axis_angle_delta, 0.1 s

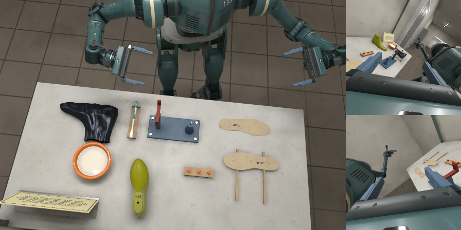R 269 -265 319, 39 92 -7, 83 -38 -41, 110. L 375 270 357, 12 -99 -7, -93 -13 34, 110. Base. Camera 865 -303 1346, -35 10 -93, 17 98 4

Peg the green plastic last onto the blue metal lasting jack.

right position: 0.0 -0.1 0.0
left position: 0.0 -0.1 0.0
